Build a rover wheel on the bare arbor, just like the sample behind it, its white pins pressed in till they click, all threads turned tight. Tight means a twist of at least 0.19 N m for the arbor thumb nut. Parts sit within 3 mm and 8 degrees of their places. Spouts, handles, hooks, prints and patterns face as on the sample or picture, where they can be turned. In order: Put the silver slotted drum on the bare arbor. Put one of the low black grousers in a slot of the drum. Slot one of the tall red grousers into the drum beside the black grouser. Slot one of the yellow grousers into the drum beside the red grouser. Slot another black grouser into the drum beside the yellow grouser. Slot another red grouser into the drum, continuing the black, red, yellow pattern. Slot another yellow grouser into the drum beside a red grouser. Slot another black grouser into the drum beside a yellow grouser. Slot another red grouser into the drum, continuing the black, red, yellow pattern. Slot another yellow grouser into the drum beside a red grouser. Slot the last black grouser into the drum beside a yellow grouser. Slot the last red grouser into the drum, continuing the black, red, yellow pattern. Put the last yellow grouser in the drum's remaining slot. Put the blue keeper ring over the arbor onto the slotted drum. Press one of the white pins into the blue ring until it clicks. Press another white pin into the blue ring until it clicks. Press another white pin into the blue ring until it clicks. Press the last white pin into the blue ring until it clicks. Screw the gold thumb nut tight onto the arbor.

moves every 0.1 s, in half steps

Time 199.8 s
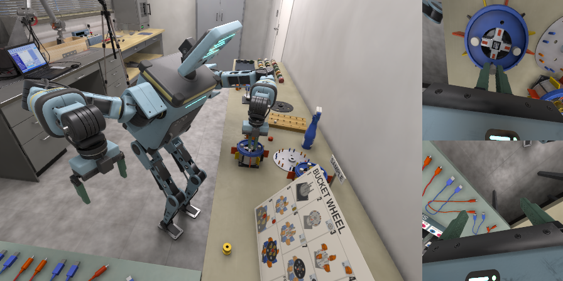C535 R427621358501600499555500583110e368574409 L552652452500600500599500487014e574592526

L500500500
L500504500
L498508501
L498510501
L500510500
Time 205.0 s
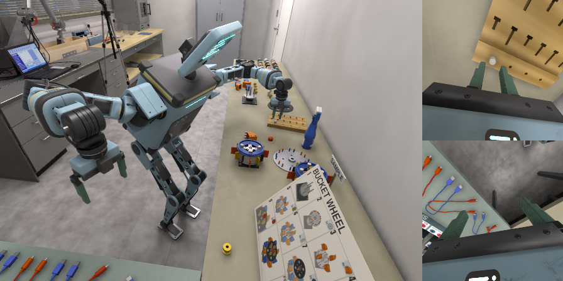C535 R427621358501600499555500583110e368574409 L609665549499600500599501487030e564606612

hold
L499500498
hold
L500502500
L500510500
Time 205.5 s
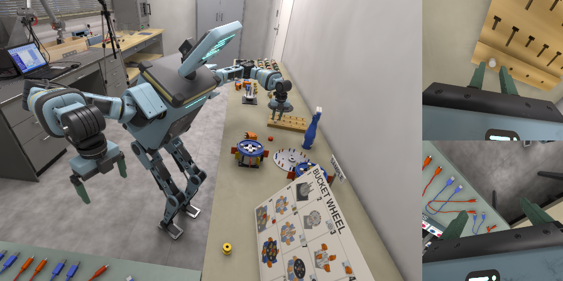C535 R427621358501600499555500583110e368574409 L609667549500600500599500487030e564607612

L497520499
L497526499e503500497
L500524500e503496497
L502512499
hold
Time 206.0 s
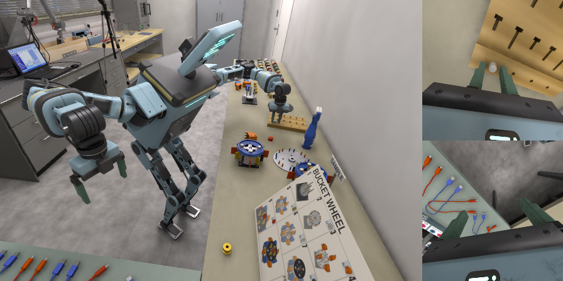C535 R427621358501600499555500583110e368574409 L609672549500600500599500487030e564607611

hold
L500500500500500500470
hold
hold
hold
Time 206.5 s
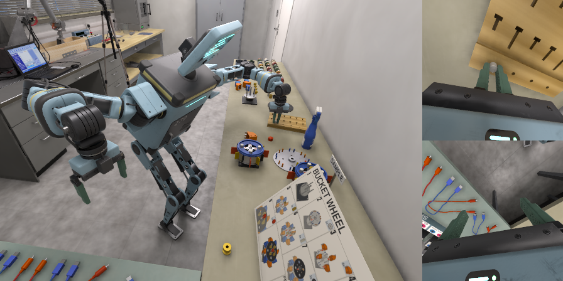C535 R427621358501600499555500583110e368574409 L609672549500600500599500487014e564607611

hold
hold
L498472501
L497440497
L490408487
L479394470
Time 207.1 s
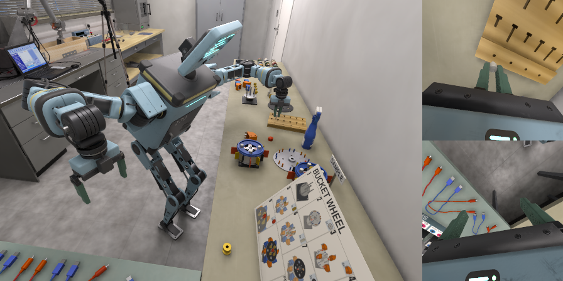C535 R427621358501600499555500583110e368574409 L607657547500600500599500487014e564605611

L456412440
L437446413e528472456
L428476396e534472445
L425494390e538476433
L423502389e538480424
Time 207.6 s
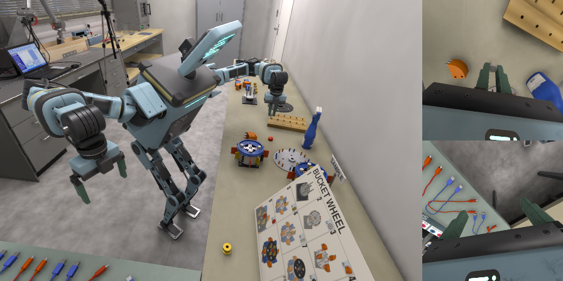C535 R427621358501600499555500583110e368574409 L590647522500600501599500487014e571598599

L421502390e536474412
L421500390
L423500389
L423500391
L423500391e512480381
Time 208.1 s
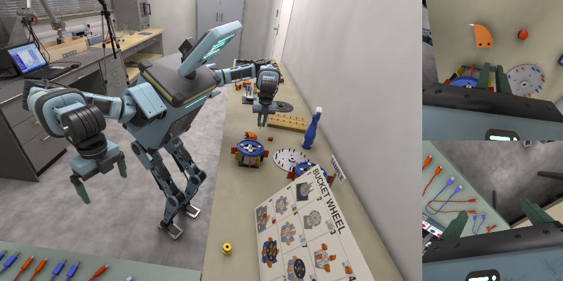C535 R427621358501600499555500583110e368574409 L568647492500600501599500487014e580592571

L423504391e502478376
L428508397e494484384
L447520427
L469530456
L488522481
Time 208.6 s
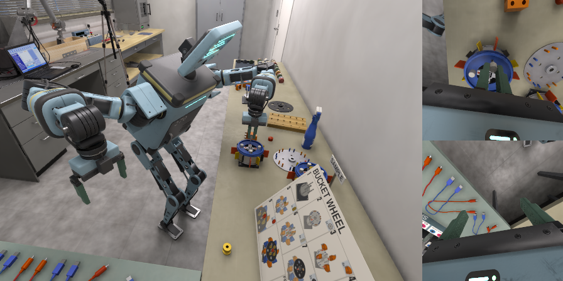C535 R427621358501600499555500583110e368574409 L554651472500600501599500487014e579590545

hold
hold
hold
hold
L501504502
L501508502
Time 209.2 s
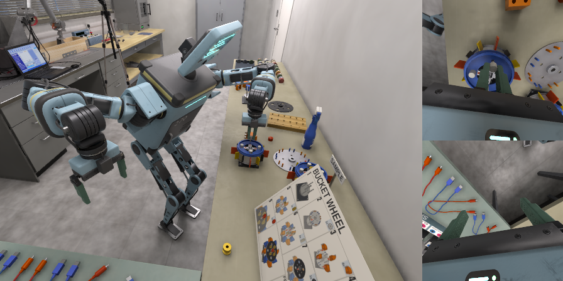C535 R427621358501600499555500583110e368574409 L554652472500600501599500487014e579591544

L500510500
L500510500
L500512500
L500512500
L500510500
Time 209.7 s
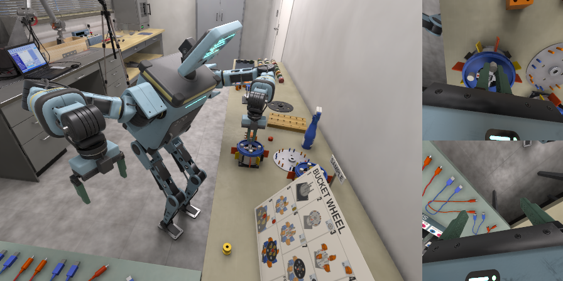C535 R427621358501600499555500583110e368574409 L554655472500600500599500487014e579592544

L500510500
L500510500
hold
hold
L500514500
L500520500
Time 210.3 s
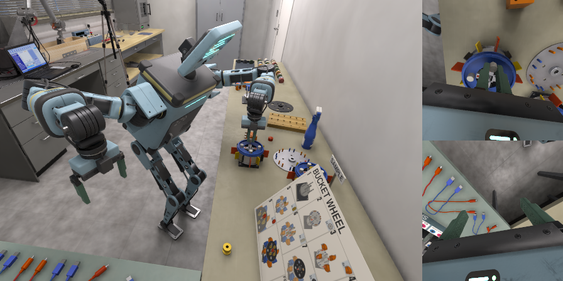C535 R427621358501600499555500583110e368574409 L554656472500600500599500487014e579593544

L501524502
L501520502
L501526502
L501530502
L501534502
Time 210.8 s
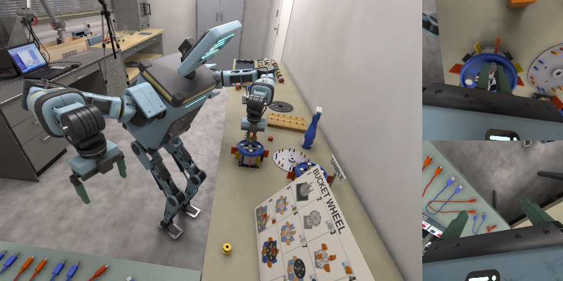C535 R427621358501600499555500583110e368574409 L554658472500600500599500487014e580594544

L501532502
hold
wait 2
L501516502
L501504502501500502510
L501500502501500502507
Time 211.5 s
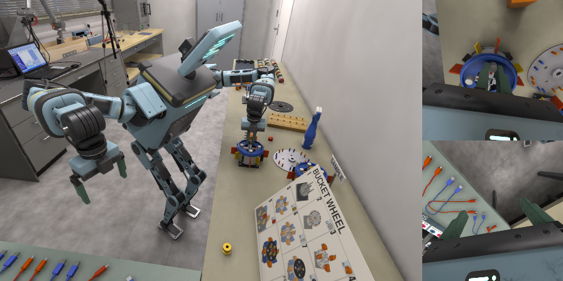C535 R427621358501600499555500583110e368574409 L554658472500600500599500487021e580595544

hold
hold
hold
hold
R526500496500500500460
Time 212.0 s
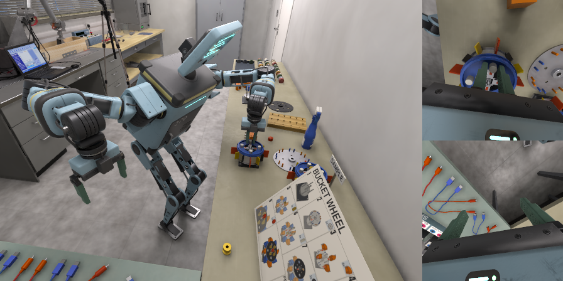C535 R427621358501600499555500583110e368574409 L554658472499600500599501487021e580595544

R555500491500500500460
R580502485501502502460
R595502483500502500460
R595504485500502500465
R587502486e566498450
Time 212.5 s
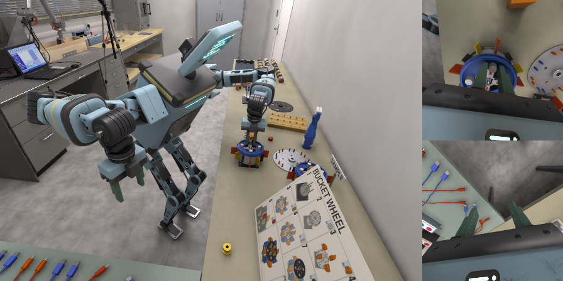C535 R448621355500600500556500583056e381577393 L554658472500600500599501487021e580595544

R582500484e568474466 Le497492499
R585498485e574452481
R593500484499502498500e587444486
R601500483
R611500481
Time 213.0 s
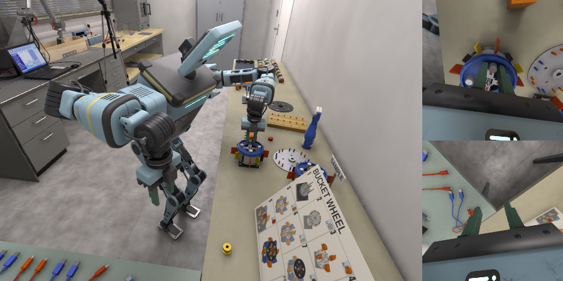C535 R472621351500600500558500581047e404566387 L554658472500600500599500487021e580594544

R622500481
R630500480497502499500
R634500478e636506488
R626520481e619540480
R610550484499500498500e602560476
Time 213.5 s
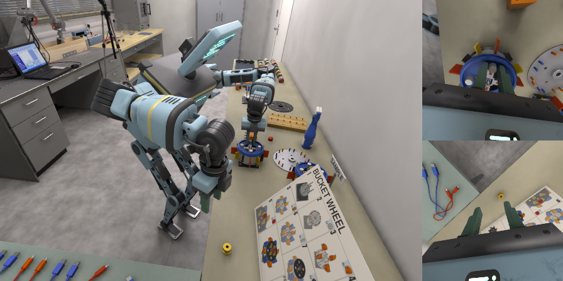C535 R505623345500600500559500581047e438566383 L554658472500600500599501488021e580594544

R579584487e573562479
R546610492499500498500
R524624495
R512622497
R504604500500500500500
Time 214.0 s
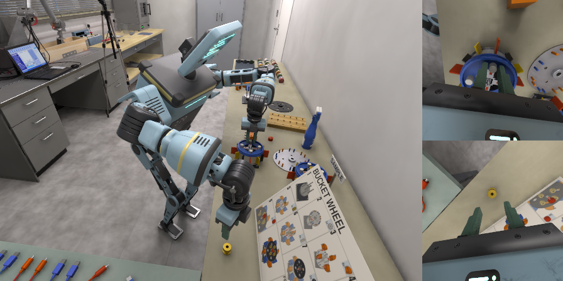C535 R518652343500600500560500580047e451581378 L554658472500600500599501487021e580594544

R502576499
R500544500
hold
hold
hold
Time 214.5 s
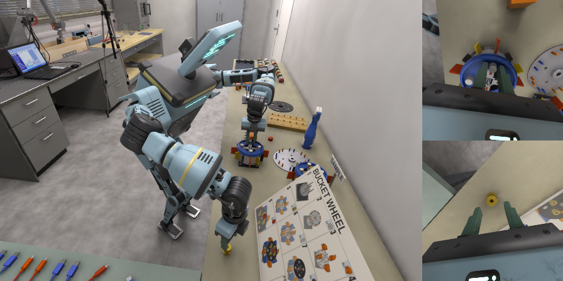C535 R518663343500600500560500580047e453586377 L554658472499600500599501487021e580594544

R496522502
R494542500
R494546500
R497536499
R498522501
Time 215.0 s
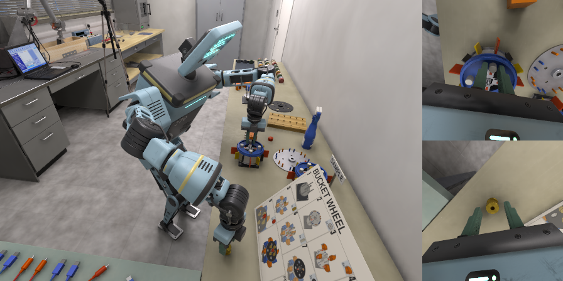C535 R517671343500600501560500580047e453589376 L554658472499600500599501487021e580594544

hold
R500500500
hold
R500500500500500500460
R500500500500500500460
R500500500500500500460
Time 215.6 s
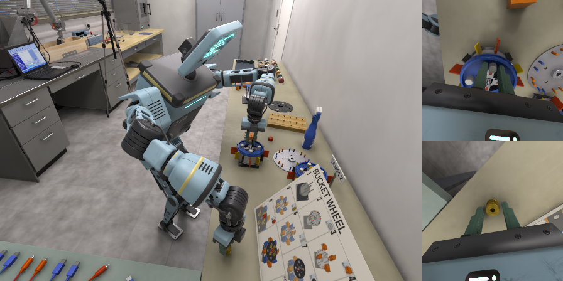C535 R517672343500600500560500580032e453590376 L554658472499600500599501487021e580594544

R500500500500500500469
hold
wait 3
R500474500 L500476500
R500442500 L500450500
R501408502 L498440501
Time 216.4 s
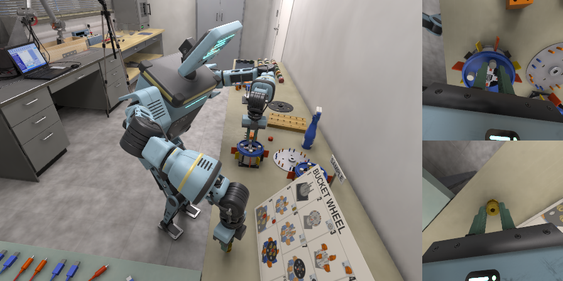C535 R517666343500600500560500580027e452587376 L554653472499600500599501488021e579591544

R498390512 L498448501
R491388536 L500470500
R481404566 L500490500
R475442592
R469478605
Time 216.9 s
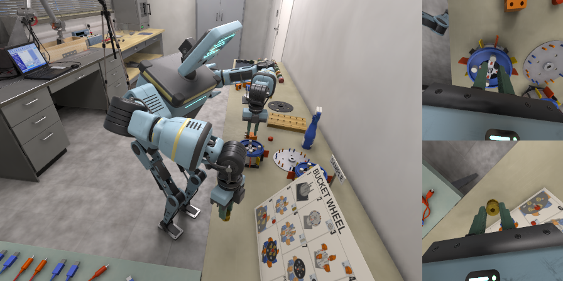C535 R513641357501600500560500580027e441573380 L554646472499600500599501487021e579588545

R475496592
R483500565
R490502534
hold
hold
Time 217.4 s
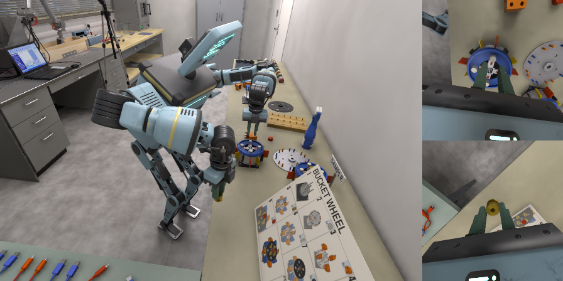C535 R509641371500600500560500580027e435569381 L554646472499600500599501487021e579588545

hold
B500500501
B500500507
B500500520
B500500534
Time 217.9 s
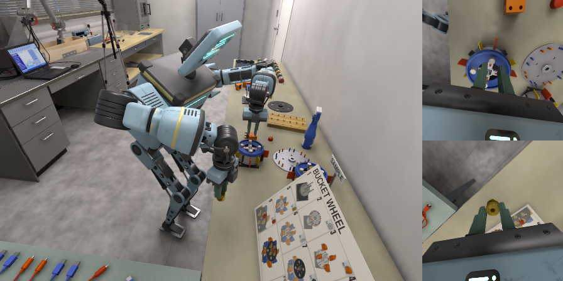C535 R513641373500600500557499582027e438569380 L555646474500600500600501490021e578588548

B500500547
R501500502 B500500557
B500500565
B500500571
B500500573
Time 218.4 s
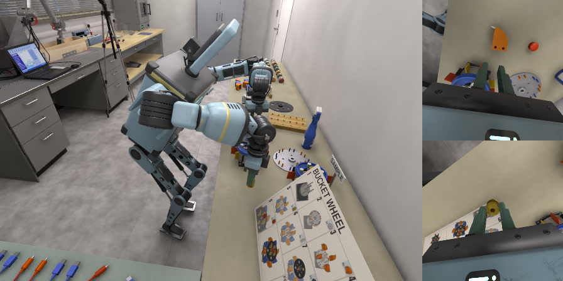C535 R543641391500600500538500593027e469569381 L562646499499600500599501512021e568588576

B500500572
B500500569
L500500500 B500500562
B500500553
B500500541
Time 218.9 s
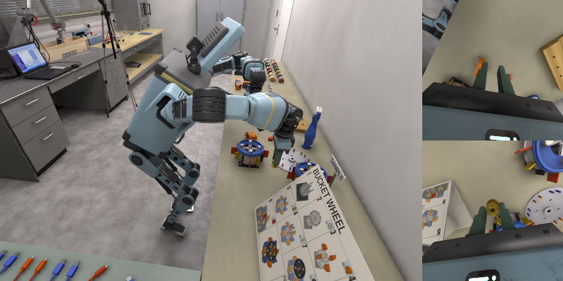C535 R571641418500600500514500599027e501569390 L563646527499600500593501536021e549588603

B500500529
B500500515
hold
hold
hold
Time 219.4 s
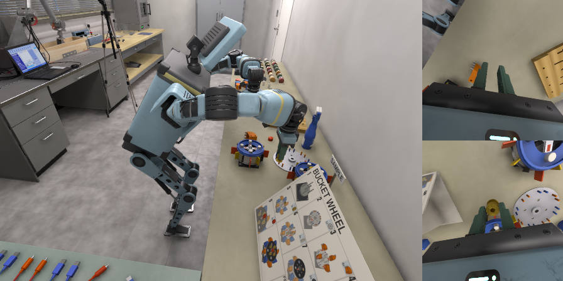C535 R576641425500600500509500600027e508569393 L562646533499600500591501541021e544588609

hold
R500500502500496500500
R495500507500478500500
R489500514500454500500
R484500526500426500500
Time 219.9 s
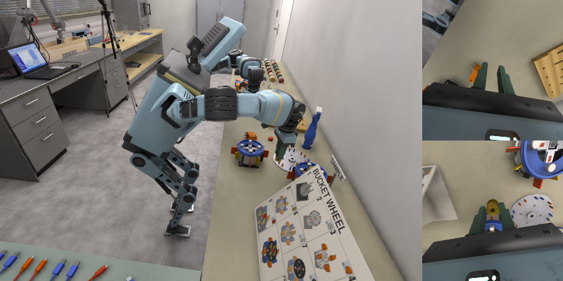C535 R575641426500600500491500600027e508570393 L562646533499600500591501541021e544588609

R480500533502404500500
R480500535502394500500
R480498535502392500500
R478500535500392500500
R478500535500392500500
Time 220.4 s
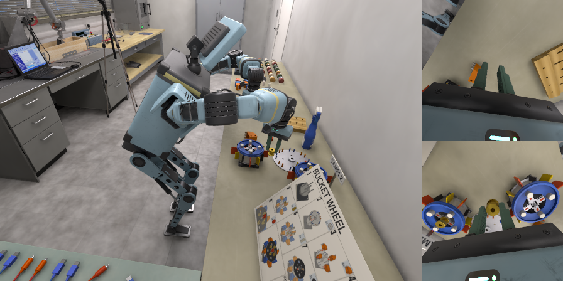C535 R569641435500600500413500549027e508572391 L562646533499600500591501541021e544588609

R478500535502392502500
R478500535502392502500
R478500535502392500500
R478498535502392498500
R478500535502392500500e510514500
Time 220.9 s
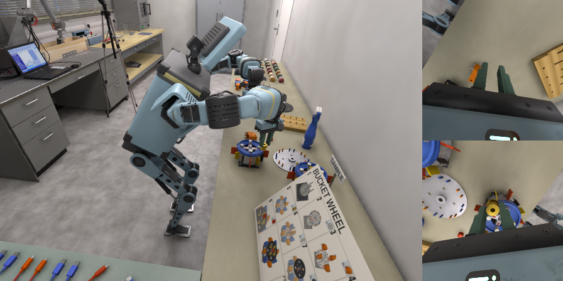C535 R563641445500600500413500451027e510574392 L562646534499600500591501541021e544588609

R478500535502392500500
R480500535502392500500
R480500535502392500500
R478500537502390500500
R478500535502392500500
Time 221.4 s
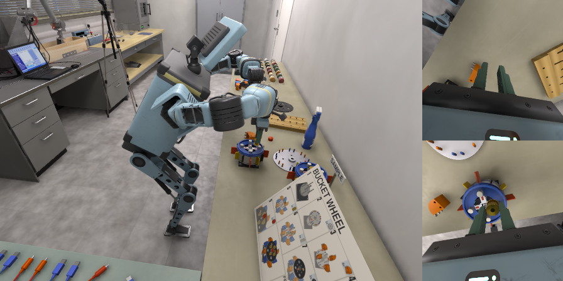C535 R558641455500600500497500400027e513576393 L562646534499600500591501541021e544588609

R478500535502392500500e517510509
R480504533502398500500e517512507
R484516524502424500500e515514507
R489524514500452500500
R495518507500476500500
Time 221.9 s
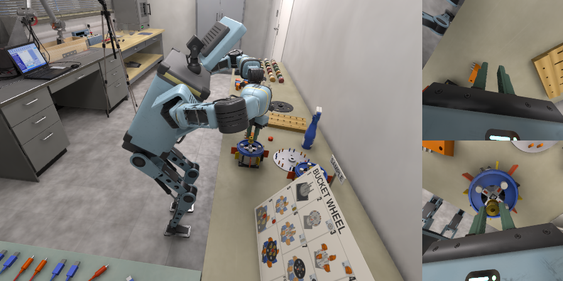C535 R553644462500600500569500428027e517579395 L562646534499600500591501541021e544589609

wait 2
R500498500500500500500
hold
R500500500
R502504498
R503510496
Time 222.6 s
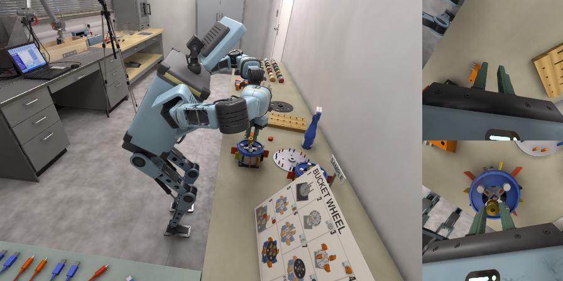C535 R553645462500600500572500430027e518579395 L562646534499600500591501541021e544588609

R503512496
R500510498
R500510498
R500510498
R500510498
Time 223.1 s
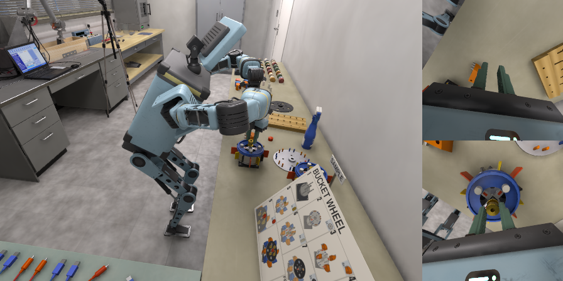C535 R553648462500600500571500430027e518581395 L562646534499600500591501541021e544588609

R500510500
R500500500
hold
hold
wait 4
R500498498
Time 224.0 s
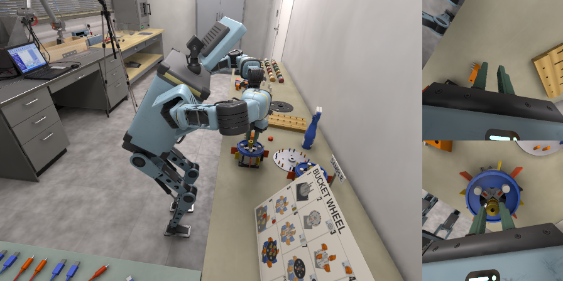C535 R553648461500600500571500430027e518581395 L562646534499600500591501541021e544588609

R500496498
R500500498
R500506498
R498510500
R498512500
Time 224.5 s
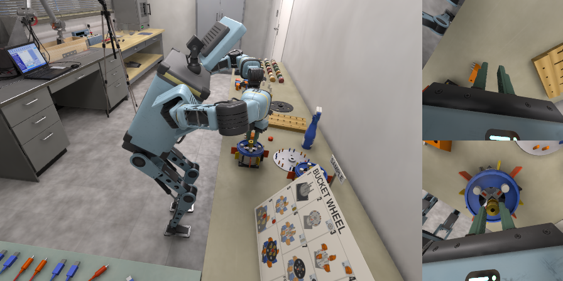C535 R553648461500600500571500430027e518581394 L562646534499600500591501541021e544588609

R500500500
hold
hold
hold
hold
hold
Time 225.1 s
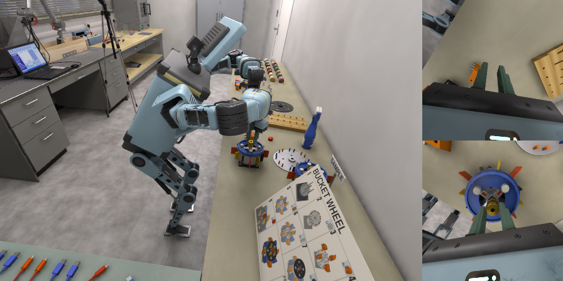C535 R553648461500600500571500430027e518581395 L562646534499600500591501541021e544588609

hold
R502498502
R501498504
R501502504
R500508500
R500510498
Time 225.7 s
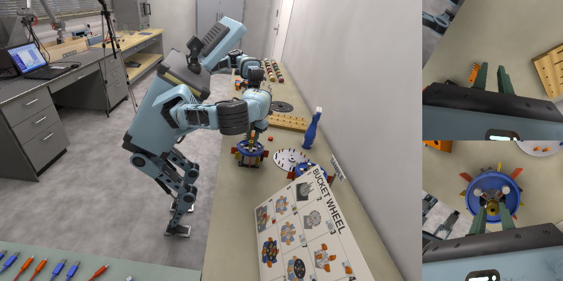C535 R554649462500600500571500430027e518581395 L562646534499600500591501541021e544588609

R498512500
R498512500
R498510500
R498510500
R500500500500500500500
hold
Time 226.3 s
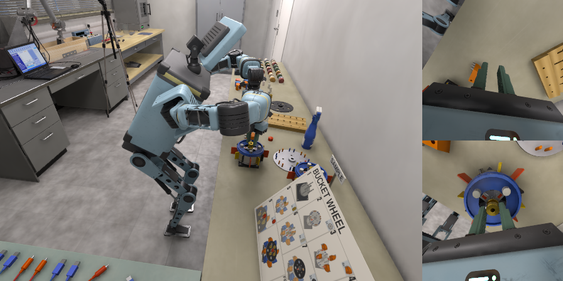C535 R554651462500600500571500430027e519581395 L562646534499600500591501541021e544588609

R498500500
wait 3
R498500500500500500510
R498500500500500500509
hold
hold
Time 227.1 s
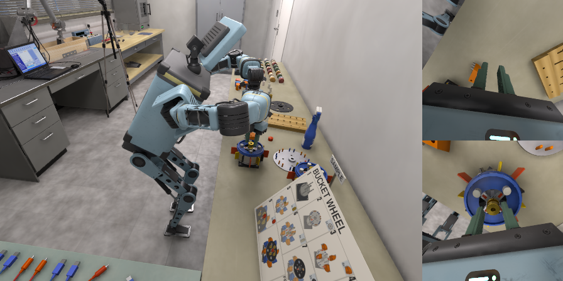C535 R553651462500600500571500430036e519581395 L562646534499600500591501541021e544588609

hold
R502498500500496500500
R502498500500490500500
R502500502500486500500
R500500502500484500500
R500500500500486500500
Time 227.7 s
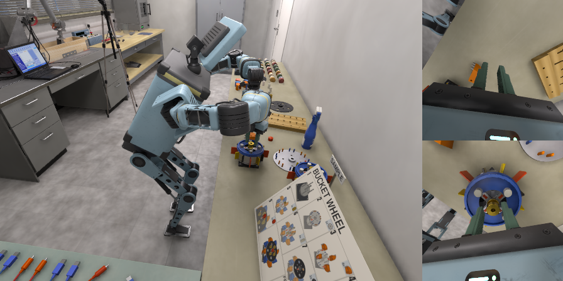C535 R554651462500600500578500437036e519581395 L562646534499600500591501541021e544588609

R500500500500490500500
R500500500500494500500
hold
hold
R500500500500500500464
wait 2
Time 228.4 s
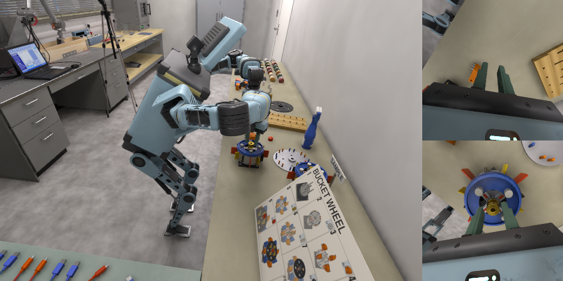C535 R554651462500600500581500441036e519581395 L562646534499600500591501541021e544588609

hold
hold
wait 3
R500502500
R500502500500504500500
R500502500500528500500
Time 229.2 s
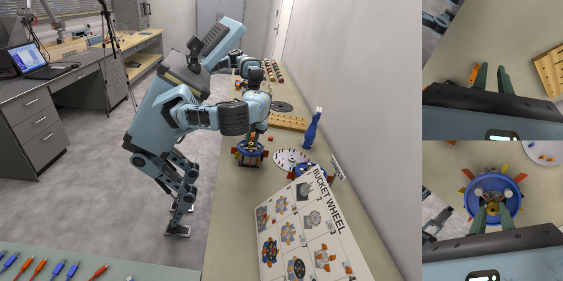C535 R554651462500600500580500440027e519581395 L562646534499600500591501541021e544588609

R500502500500556500500
R500502500500582500500
R498502500498600500500e499492504
R498502500498606500500
R498502502498608500500
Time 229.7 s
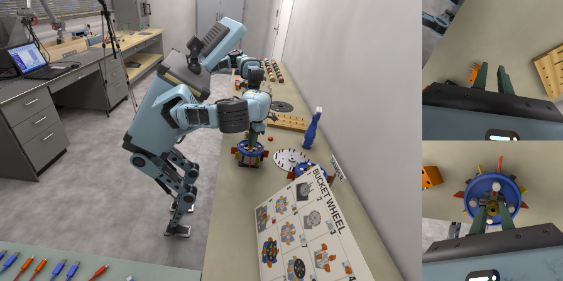C535 R554651462500600500516500401027e518579396 L562646533499600500591501541021e544589609

R498502502498608502500
R498502502498608502500e501486508
R497502504498608502500
R497502504498610502500
R499502504498610502500
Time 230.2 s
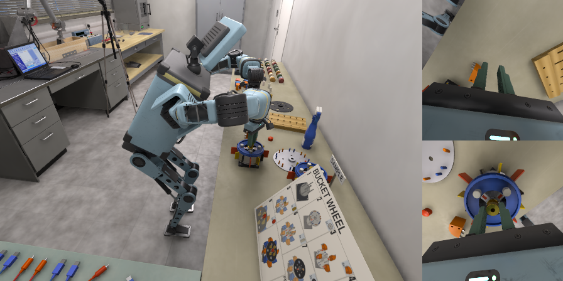C535 R554651461501600501424501435027e517574397 L562646533499600500591501541021e544588609

R499502506498608502500e502482512
R499502506498608502500
R501502506500608502500
R501502506500610502500
R503502507502608500500
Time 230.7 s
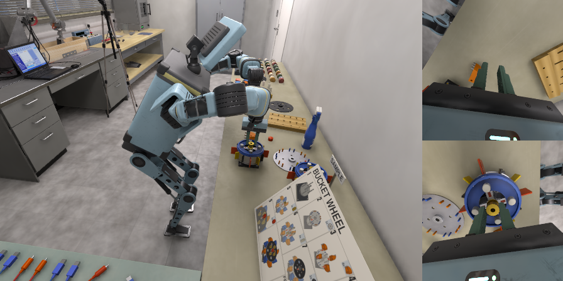C535 R553651461500600499405500530027e516568401 L562646533499600500591501541021e544588609

R503502505502608500500e496482511
R505502505500608498500
R505502505500608498500
R505502505500606498500e501494506
R506502503498604498500e502500502
